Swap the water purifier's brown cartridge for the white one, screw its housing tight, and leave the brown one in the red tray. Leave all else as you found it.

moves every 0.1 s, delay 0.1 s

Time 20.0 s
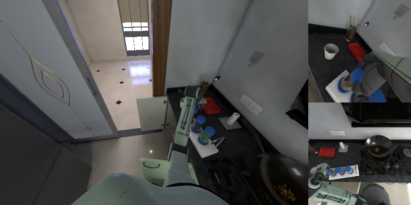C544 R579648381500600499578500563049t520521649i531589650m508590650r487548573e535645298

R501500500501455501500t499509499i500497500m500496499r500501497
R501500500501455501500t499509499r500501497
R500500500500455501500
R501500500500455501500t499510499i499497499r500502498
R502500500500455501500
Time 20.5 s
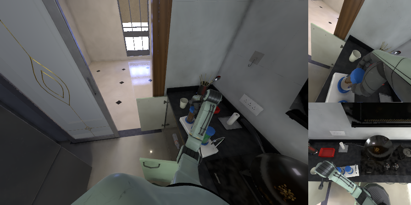C544 R578648381501600499503501600051t520520649i531589650m508590650r487550568e547645293

R502500500500455501500
R502500500500457501500
R502500500500466502500t498512498i500496499m500495499
R501500500500477502500t499508499i500497500m500496499
R501499501500487501500t499502500i500499500m500499500
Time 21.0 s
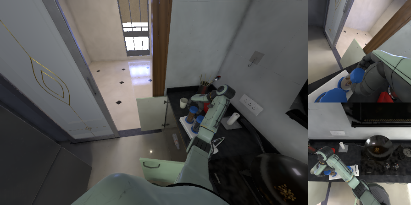C544 R579647380500600500434500575050t521520649i531590650m508590650r487552567e559633299

R501500501500494500500t500499500i499500500m500501500
R500500501500499500500t499499500i499500500
R500500500500504500500t499499500i500501500m500501500
R500500500500512500500t499499500i500501500m500501500
R500500500500521500500t500497500i500504500m500504500
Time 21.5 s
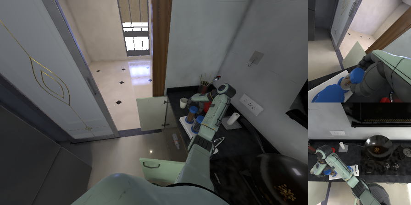C544 R579647381500600500431500573054t521518649i531591650m508591650r487552567e560630300

R499501500499532500500t499494500i500506500m500506500r500498504
R499500500500541500500t499496500i500505500r500497507
R500500499500544500500t499499500r500498509
R499500499500545500500r500499507
R499501500500545499500r500500505
